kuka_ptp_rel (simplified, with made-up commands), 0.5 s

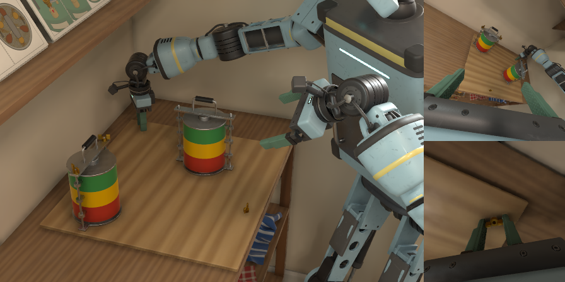R joints 55 61 -50 34 -100 71 -24, 388 -711 24, 0 0 -100, -16 -99 0, 31. L joints 77 44 -39 132 84 -71 -139, 390 72 438, 33 -77 -55, -71 -59 38, 110. Torso joints 497. Base. Camera 1016 994 1074, -39 -75 -53, -89 46 0

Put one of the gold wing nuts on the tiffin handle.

R: PTP_REL {A1 -1.26, A2 5.39, A3 -0.42, A4 13.63, A5 0.17, A6 2.76, A7 -1.42}
R: GRIP(0.0)
L: PTP_REL {A1 -0.13, A2 0.11, A3 0.05, A4 0.00, A5 0.06, A6 0.08, A7 -0.11}
